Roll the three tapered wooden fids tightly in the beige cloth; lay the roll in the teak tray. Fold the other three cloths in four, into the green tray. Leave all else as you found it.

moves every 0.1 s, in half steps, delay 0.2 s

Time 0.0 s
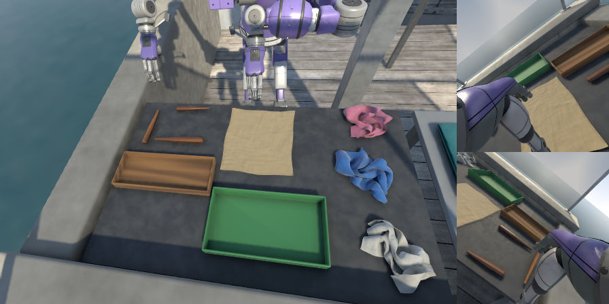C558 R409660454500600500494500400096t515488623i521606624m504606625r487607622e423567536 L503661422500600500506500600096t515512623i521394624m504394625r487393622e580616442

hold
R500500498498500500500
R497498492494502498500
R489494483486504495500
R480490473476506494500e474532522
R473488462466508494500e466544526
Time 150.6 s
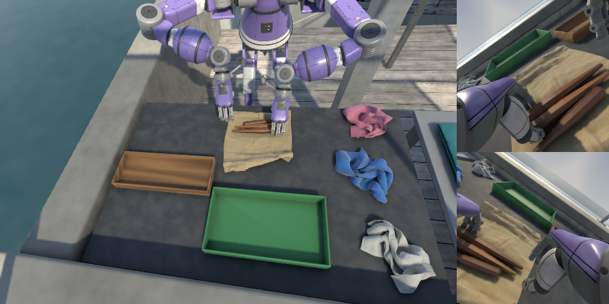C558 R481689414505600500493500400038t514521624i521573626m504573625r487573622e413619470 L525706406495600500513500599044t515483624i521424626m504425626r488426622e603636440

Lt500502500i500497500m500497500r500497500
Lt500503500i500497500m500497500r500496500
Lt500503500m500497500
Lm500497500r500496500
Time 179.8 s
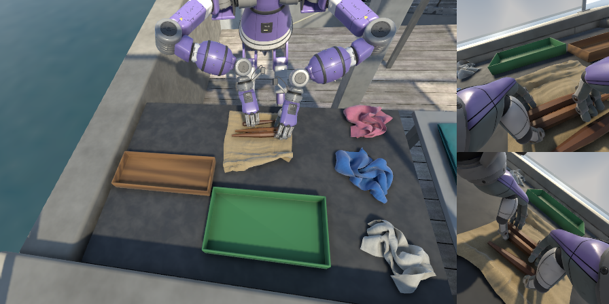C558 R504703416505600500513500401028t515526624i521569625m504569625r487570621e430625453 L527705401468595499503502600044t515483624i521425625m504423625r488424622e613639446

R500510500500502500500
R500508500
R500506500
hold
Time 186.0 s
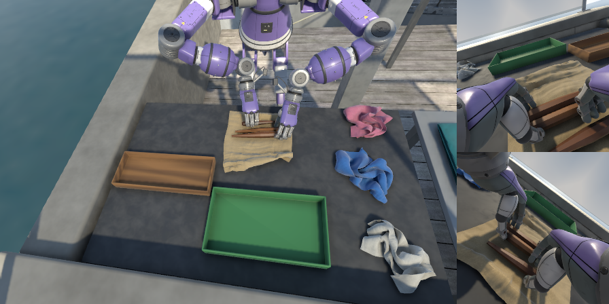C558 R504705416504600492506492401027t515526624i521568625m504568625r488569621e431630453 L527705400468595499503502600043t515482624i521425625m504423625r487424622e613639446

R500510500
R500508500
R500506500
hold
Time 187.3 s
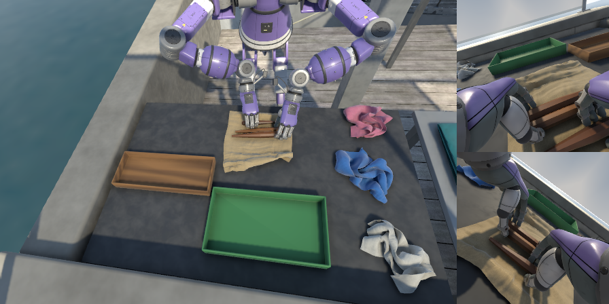C558 R504708416504600492506491401021t515530624i521566625m504567625r488565621e431631453 L527705400468595499502502600044t515483624i521425625m504423625r487424622e613639446

R500500500t501506499
hold
Rt501507498i499494499
Rm500498500
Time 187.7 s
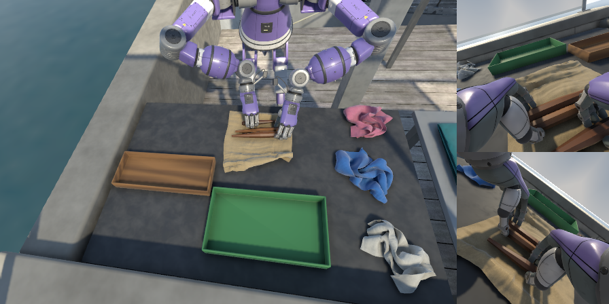C558 R504708416504600492506492401016t516533623i521564624m504564624r488563622e432631452 L527705400468595499503502600044t515482624i521425625m504423625r487424622e613639446

Rt500508498
Ri500493499
Rm500498500
Rt500509497i500493498 Lt499496500
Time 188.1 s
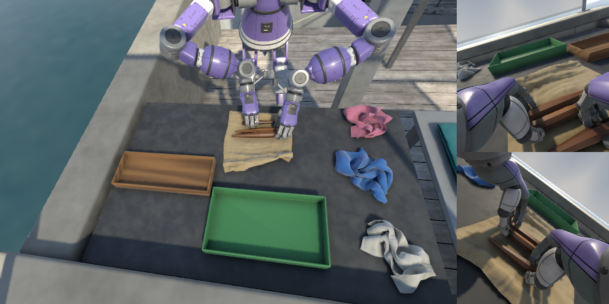C558 R504708416504600492506492401015t516533623i520564625m504564624r488562622e432631452 L527705400468595499503502600043t515482624i521425625m504423625r487424622e613639446

R500502500i500493498m500497500
hold
hold
hold
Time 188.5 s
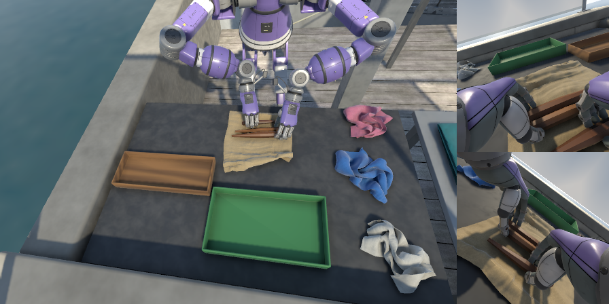C558 R504708416504600492506491401015t515533623i521564625m504563625r488563622e432631452 L527705400468595499503502600043t515482624i521425625m504423625r487424622e613639446

hold
R500496502
R500492502
R500486500
R500482500
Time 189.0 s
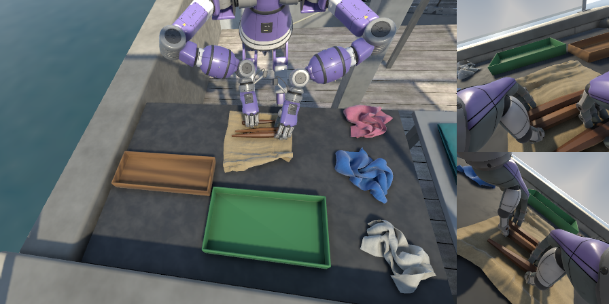C558 R504707416504600492506492401015t515533623i521563625m504563625r488563622e432631452 L527705400468595499503502600043t515482624i521425625m504423625r487424622e613639446

R498482500
R496484500500502500500
R494484500502502500500
R490486501502502500500
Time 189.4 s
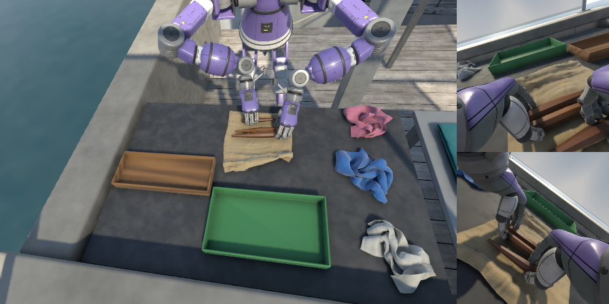C558 R504704416504600492506491401015t515533623i521563625m504563625r488563622e431629453 L527705400468595499503502600043t515482624i521425625m504423625r487424622e613639446

R492490499502502500500
R494494500
hold
Rt501509498m500497498
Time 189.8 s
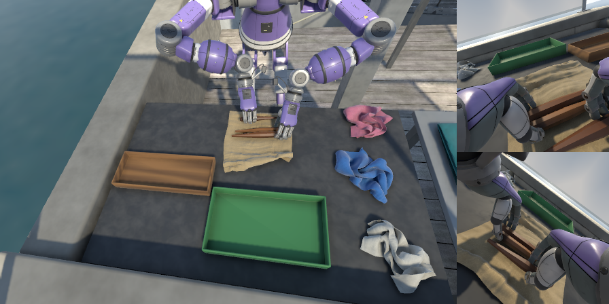C558 R502701416504600493504493400015t515533623i521563625m504563625r488563622e429627454 L527705400468595499503502600043t515482624i521425625m504423625r487424622e613639446

hold
hold
R496498500 Lt500498500i500501500
R492496499500502500500 Lt499500500i500501500m500501500r500501500
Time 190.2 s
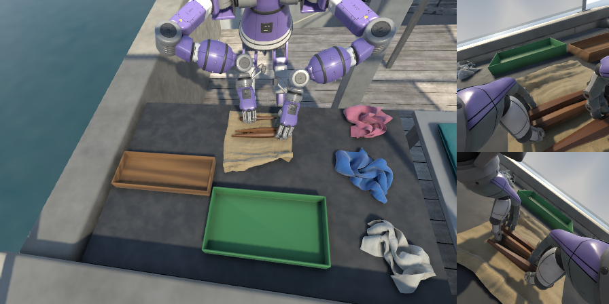C558 R502701417504600493504493400015t515533624i521563625m504563625r488562622e429627454 L527705400468595499503502600043t515482624i521425625m504423625r487424622e613639446

R488496501 Lt500501500i500499500m500499500r500499500
R486496501502502500500e487488507 Lt500499500
R484494501e489486507 Lt500499500
R484492499t500511497 Li500501500
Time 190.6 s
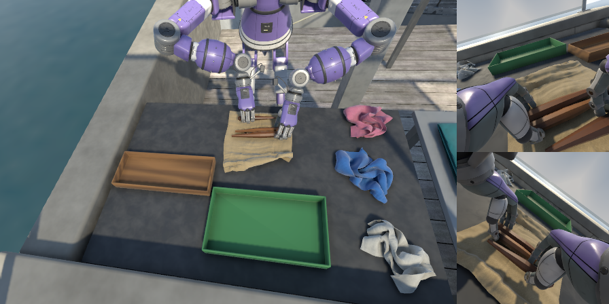C558 R500701417504600493503493400015t516533624i521563625m504563625r488562622e428626455 L527705400468595499503502600045t515484625i521424625m504423625r487423622e613639446

R484494499502502500500 Lm500501500r500501500
R486494499
R486494497502500500500 L500500504
R486492493504500500500 L501500508
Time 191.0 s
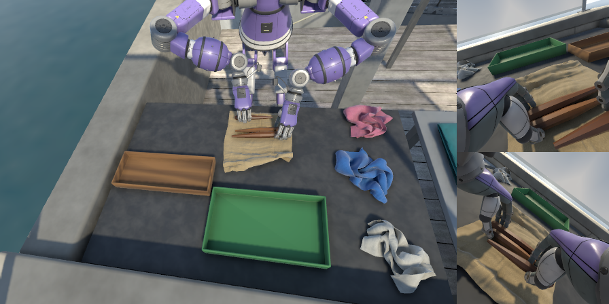C558 R497699417504600494503494400015t515533624i521563625m504563625r488562622e425624457 L527705400468595499503502600046t515484625i521423625m504422625r487423622e613639446

R491494491 L501500512t500498500
R495496490 L501500514i500502500
R497498488 L501500516
R499498486 L501500516
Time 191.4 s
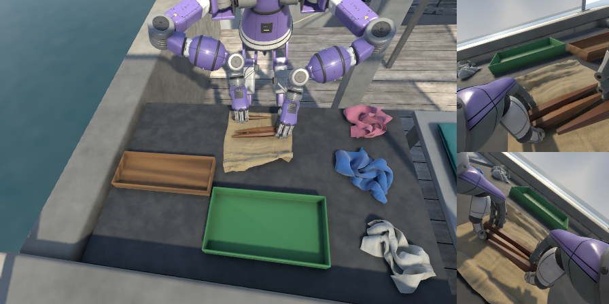C558 R494698415504600496502496400015t515533624i521563625m504563625r488562622e423623458 L527705402468595499503502600045t515483625i521424625m504423625r487424622e614639446

R499500490500502500500 L499502514
R500500494 L499502508
Lt500498499
hold
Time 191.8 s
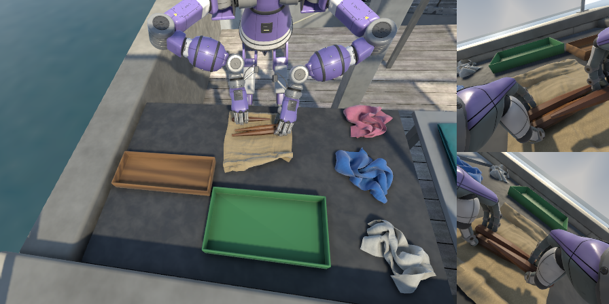C558 R494698413504600497502496400015t515533624i521563625m504563625r488562622e424622458 L527705405468595499502502600045t515483625i521424625m504423625r487424622e615640447

hold
Li500502499
L500500502
R498500494
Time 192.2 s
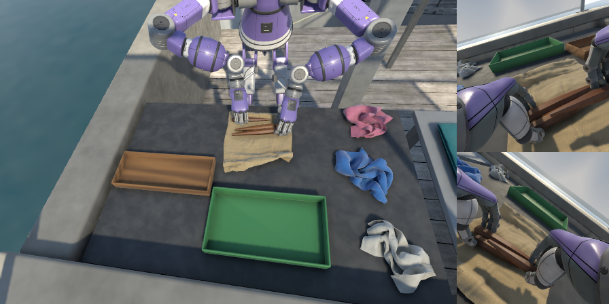C558 R494698413504600496502496400015t515533624i521563625m504563625r488562622e424622458 L528705405468595499502502600044t515483624i521424625m504423625r487424622e615640447

R495500484502500500500 Lt500498500i500502500
R494500473e504490496
R495500464504498500500e506490494
R493500457504498500500e509488493
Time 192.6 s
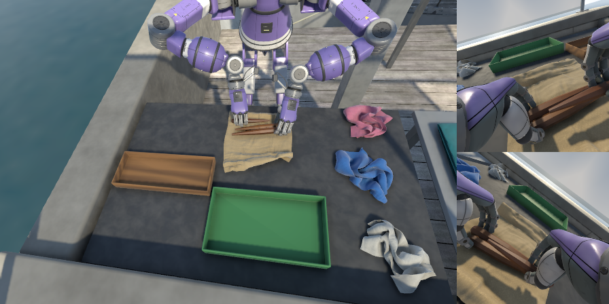C558 R493698411504600497501497400015t515533624i521563625m504563625r488562622e424622458 L528705406468595499502502600044t515483624i521424625m504423625r487424622e615640447

R493502459504500500500 Lt500498501
R493502459504500500500
R493504455506500500500
R495510458508500501500
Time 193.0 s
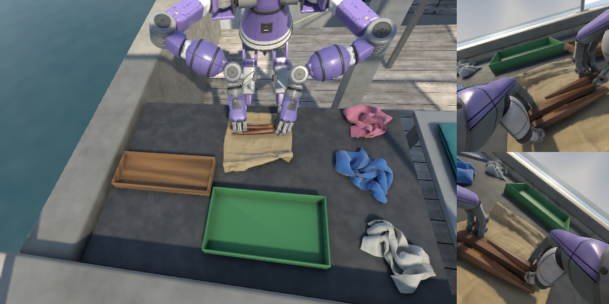C558 R492698402503600500502500400015t515533624i521563625m504563625r488562622e426620456 L528705406468595499503502600045t515483625i521424625m504423625r487424622e615640447

R495516460508500499500 Li499502500
R496524470506500500500
R497532484e519512487 Lt499497499
R501534492 Li500502500
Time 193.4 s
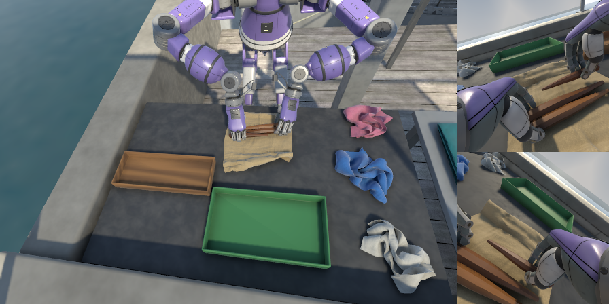C558 R491701394504600506502506400015t515533624i521563625m504563625r488562622e429620453 L528705406468595499503502600044t515483625i521424625m504423625r487424622e615640447

R498526496500500500500
R500516500
Lm500501500
hold
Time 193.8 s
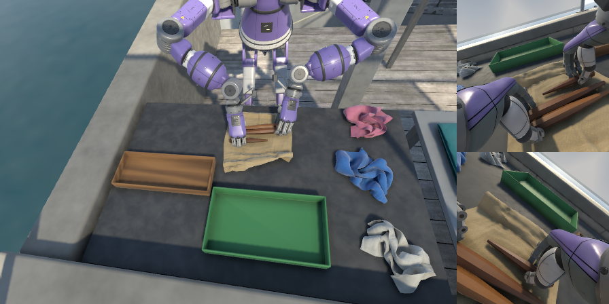C558 R490707392503600507502507400015t515533624i521563625m504563625r488562622e432623452 L528705406468595499503502600044t515482624i520424625m504423625r487424622e615640447

R500500500 Lt500498500i501502500
hold
R500500502
R500500504 Li500501500
R499500508
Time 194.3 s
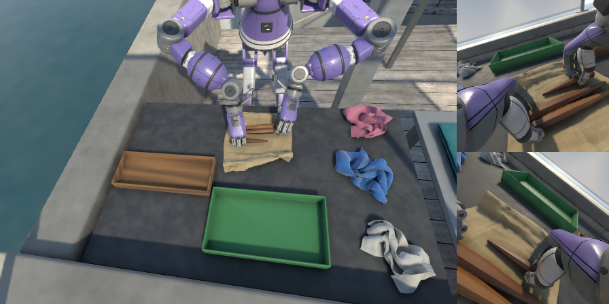C558 R491707392503600507503507400015t515533624i521563625m504563625r488562622e432624452 L528705406468595499503502600043t515482624i521425625m504423625r487424622e615640447

R501500510
R501500510
R501500510 Lt501498500
R501500512
